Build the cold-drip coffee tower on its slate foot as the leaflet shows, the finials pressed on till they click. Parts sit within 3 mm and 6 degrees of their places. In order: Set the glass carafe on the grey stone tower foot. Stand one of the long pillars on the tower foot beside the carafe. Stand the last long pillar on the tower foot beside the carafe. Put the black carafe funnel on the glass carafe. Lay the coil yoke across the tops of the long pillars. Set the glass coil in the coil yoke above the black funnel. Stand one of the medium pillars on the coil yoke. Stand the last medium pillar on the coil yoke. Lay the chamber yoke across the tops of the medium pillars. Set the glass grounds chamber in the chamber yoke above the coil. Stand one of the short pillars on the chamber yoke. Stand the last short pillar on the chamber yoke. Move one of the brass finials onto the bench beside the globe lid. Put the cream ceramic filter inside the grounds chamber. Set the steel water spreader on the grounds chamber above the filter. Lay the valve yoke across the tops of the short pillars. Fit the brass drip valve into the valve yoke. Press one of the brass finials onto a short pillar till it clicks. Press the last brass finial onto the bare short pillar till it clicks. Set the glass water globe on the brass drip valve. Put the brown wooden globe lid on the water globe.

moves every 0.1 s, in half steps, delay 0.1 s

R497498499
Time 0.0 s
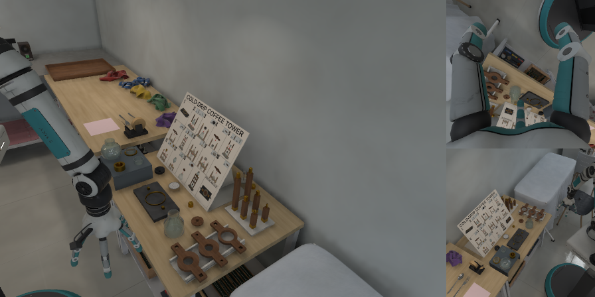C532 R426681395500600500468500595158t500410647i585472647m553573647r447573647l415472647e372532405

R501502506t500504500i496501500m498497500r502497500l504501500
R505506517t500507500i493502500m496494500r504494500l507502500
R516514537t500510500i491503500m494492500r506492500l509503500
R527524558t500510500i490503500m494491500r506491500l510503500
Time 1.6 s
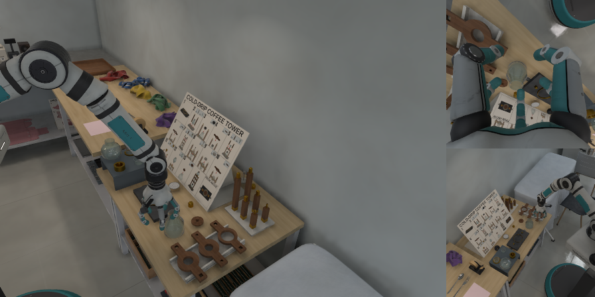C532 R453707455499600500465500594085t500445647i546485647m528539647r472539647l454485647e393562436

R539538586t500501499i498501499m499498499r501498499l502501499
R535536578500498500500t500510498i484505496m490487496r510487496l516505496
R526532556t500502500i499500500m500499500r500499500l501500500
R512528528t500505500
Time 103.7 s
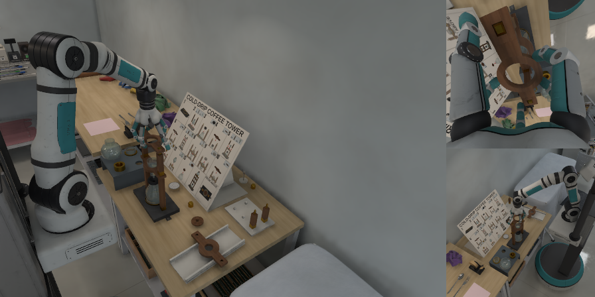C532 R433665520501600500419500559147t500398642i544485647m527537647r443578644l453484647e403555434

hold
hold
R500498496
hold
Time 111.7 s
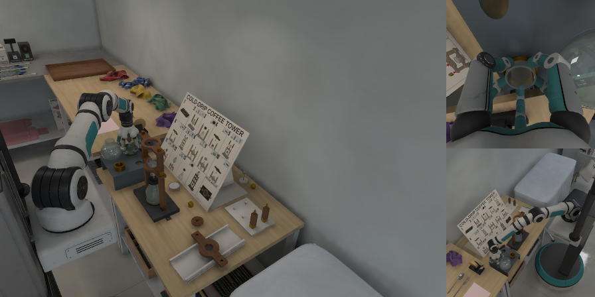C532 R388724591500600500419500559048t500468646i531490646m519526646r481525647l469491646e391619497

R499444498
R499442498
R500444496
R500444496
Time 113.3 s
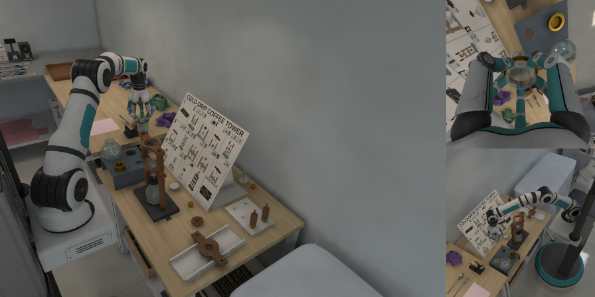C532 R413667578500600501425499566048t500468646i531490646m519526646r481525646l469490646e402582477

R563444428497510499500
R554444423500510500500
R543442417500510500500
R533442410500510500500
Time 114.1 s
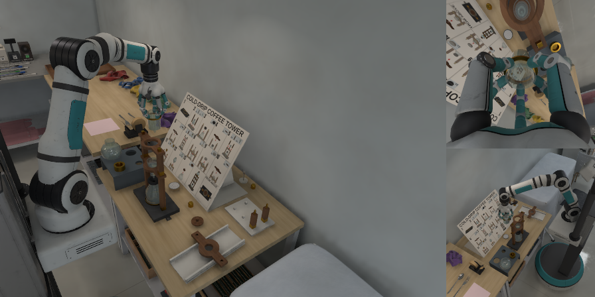C532 R433645544500600501437500577048t500468646i531490646m519526646r481525646l469490646e405560447

R501458406500508500500
R500478413
R501502436
R499516468m489480490
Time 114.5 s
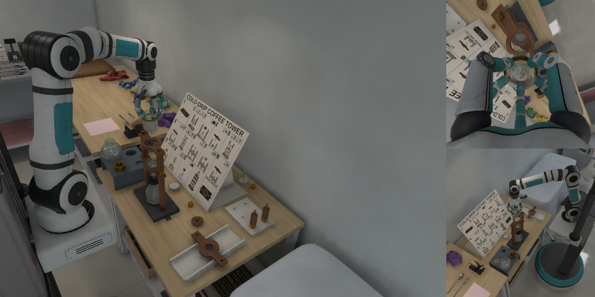C532 R433637524500600501441499581048t500468646i531490646m519526646r481525646l469490646e401554429

R500518489
hold
R501500497
hold
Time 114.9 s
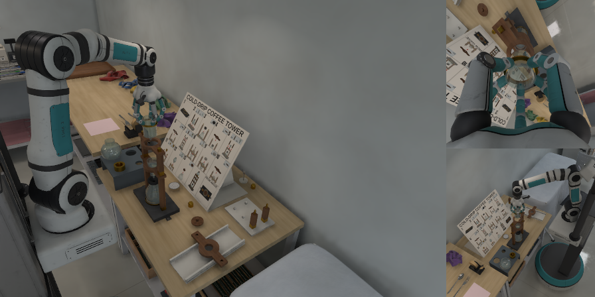C532 R433640520500600501441499581048t500468646i531490646m519526646r481525646l469490646e400553426

hold
R499506498497500499500
R499516498
R499520498
R499520498
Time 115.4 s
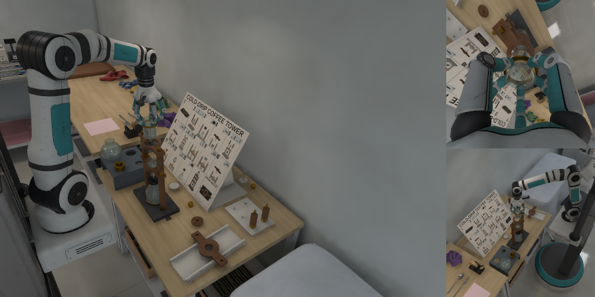C532 R433642520500600499441501581048t500468646i531490646m519526646r481525646l469490646e400553427

R499526498
R499536498
R500546496
R500552496
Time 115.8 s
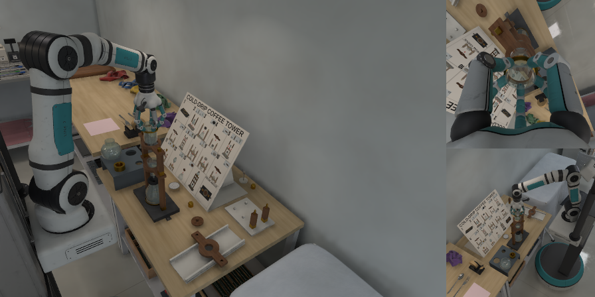C532 R433648520500600499441501581048t500468646i531490646m519526646r481525646l469490646e401554429

R501552497
R499544498
R498532496
R498520496
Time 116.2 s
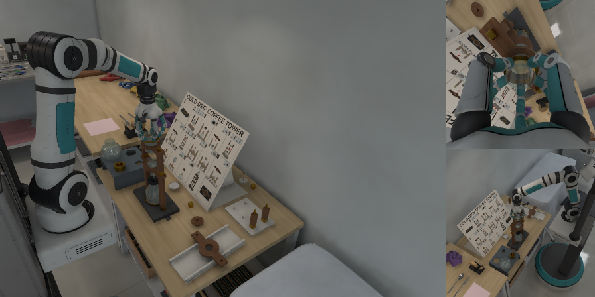C532 R434660520500600499441501581048t500468646i531490646m519526646r481525646l469490646e402555433

R501508497
hold
R498500496
hold
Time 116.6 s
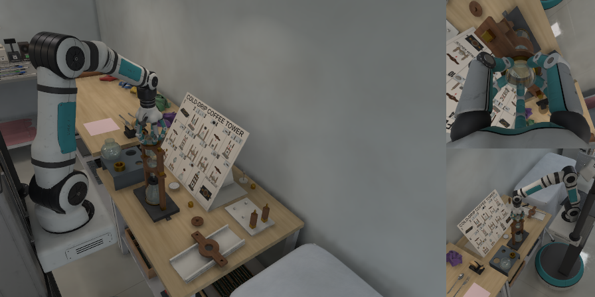C532 R434662520500600499441501581048t500468646i531490646m519526646r482525646l469490646e403555434

Rt500512495i483506492m492485493r510485492l517504492
R501502497t500504499i494502498m497495498r503495498l506502498
Rt500499500i501500500m500501500r500501500l499500500
hold
R498500496m500501500r500501500
Rt500499500i501500500m501500500r499500500l499500500
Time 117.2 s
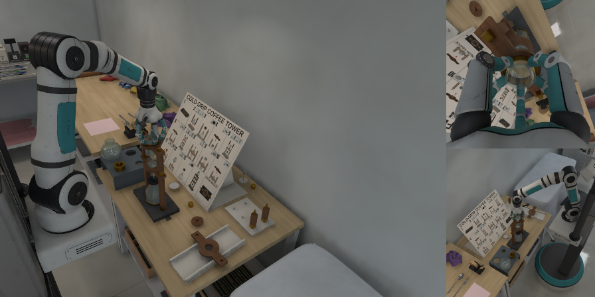C532 R433662520500600499441501581051t500466647i533489647m520527646r481527646l467490647e403555434

Rt500497500i503499500m502502500r498502500l498499500
R501500497t500493500i507498500m505506500r495507500l493497500
R501498497t500493500i508498500m506508500r493509500l493497500
R501488497i505499500m504505500r493510500l495498500
R501470497t500498500m501502500r498504500
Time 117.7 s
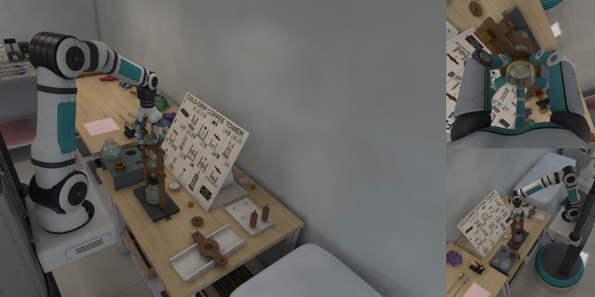C532 R433663520500600499441501581063t500460647i538488647m524532646r477531646l462488647e403555434

R505444496r501500500
R514428492
R544446481
R575478472r500499500
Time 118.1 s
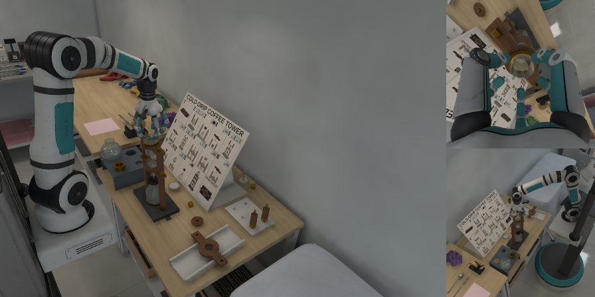C532 R435653520500600499441501581069t500458647i540487647m525534646r475535646l460487647e402554430

R591514468
R593538467
R591550468
R589552469
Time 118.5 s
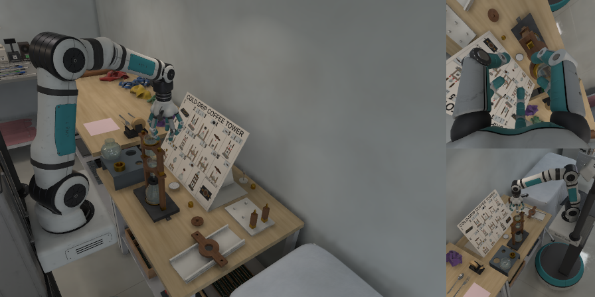C532 R453654514500600499441500581068t500458647i540487647m525534646r475534646l460487647e406555431

R589552469
R590552466
R590552466
R588550467
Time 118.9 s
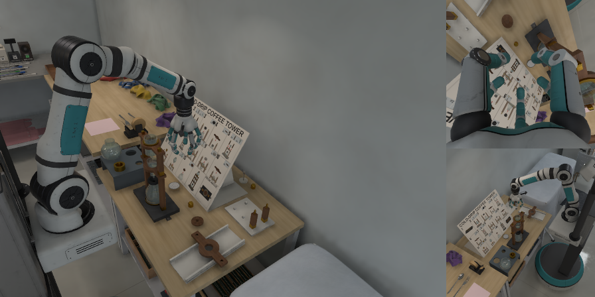C532 R472665508500600499441500581068t500458647i540487647m525534646r475534646l460487647e415558437

R588550467
R588550467
R588552467
R588550467
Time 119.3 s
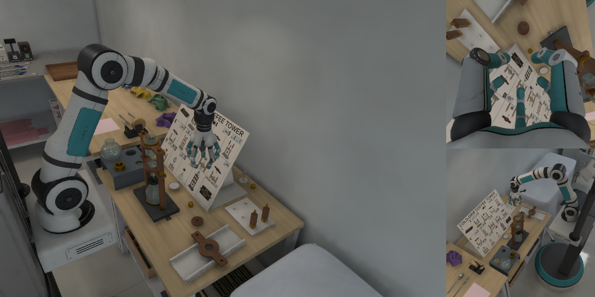C532 R492677502500600499441500581068t500458647i540487647m525534646r475534646l460487647e427564441

R589550469
R589550469
R588552467502502499500
R590552466
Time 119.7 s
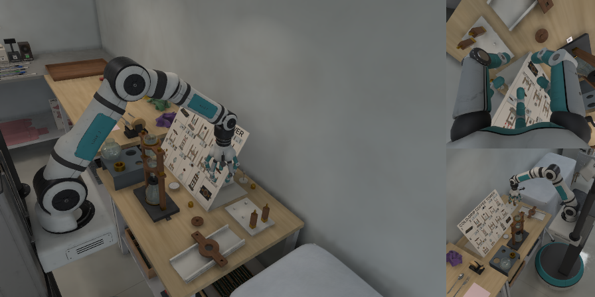C532 R511688496500600499441500581068t500458647i540487647m525534646r475534646l460487647e441572444

R590550466
R589550469
R587550470
R584552468
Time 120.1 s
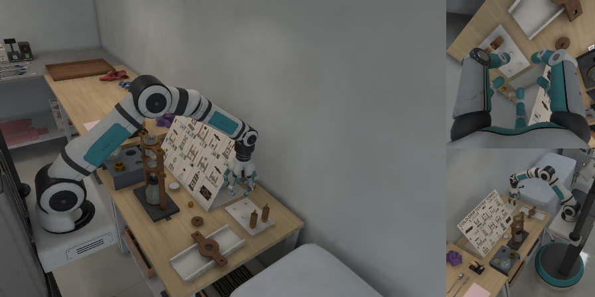C532 R531700489499600500442500581068t500458647i540487647m525534646r475534646l460487647e455585445

R571558472
R550562481
R528550490
R509532496
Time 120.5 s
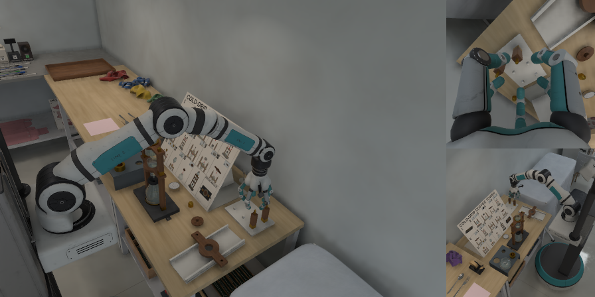C532 R546712484499600500442500581068t500458647i540487647m525534646r475534646l460487647e466600445

R499514498
hold
hold
hold
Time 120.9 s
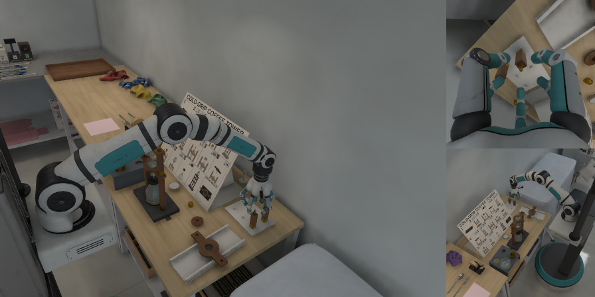C532 R547717484500600500442500581068t500458647i540487647m525534646r475534646l460487647e467604445

hold
hold
hold
R498498501
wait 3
R498510496t500504500i496501500m498497500r502498500l503501500
